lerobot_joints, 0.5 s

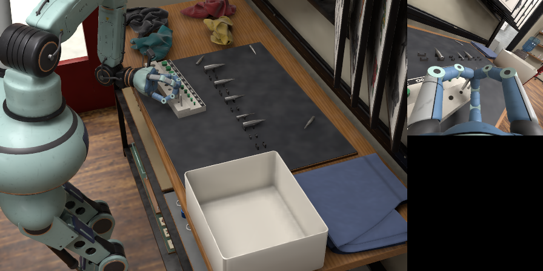R joints -44 68 116 89 -95 102, 388 84 100, 72 -70 0, -70 -72 -4, 0, tips 0 -11 132, 5 2 133, -5 3 132. Torso joints 282. Base. Camera -45 -1430 1151, 25 74 -62, 94 -34 -3
{"j1.pos": -44.2, "j2.pos": 68.2, "j3.pos": 116.4, "j4.pos": 89.2, "j5.pos": -95.3, "j6.pos": 102.1, "grip.pos": 0, "thumb_x.pos": 0.0, "thumb_y.pos": -11.1, "thumb_z.pos": 131.9, "index_x.pos": 4.9, "index_y.pos": 2.1, "index_z.pos": 132.6, "middle_x.pos": -5.1, "middle_y.pos": 3.0, "middle_z.pos": 132.3, "t1.pos": 281.6, "forward.pos": 0.0, "left.pos": 0.0, "turn_left.pos": 0.0}

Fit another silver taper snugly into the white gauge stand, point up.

{"j1.pos": -44.4, "j2.pos": 71.8, "j3.pos": 113.3, "j4.pos": 89.9, "j5.pos": -98.3, "j6.pos": 100.8, "grip.pos": 6, "thumb_x.pos": 0.0, "thumb_y.pos": 3.3, "thumb_z.pos": 120.6, "index_x.pos": -15.6, "index_y.pos": -9.2, "index_z.pos": 112.0, "middle_x.pos": 14.7, "middle_y.pos": -8.4, "middle_z.pos": 112.6, "t1.pos": 281.6, "forward.pos": 0.0, "left.pos": 0.1, "turn_left.pos": 0.0}
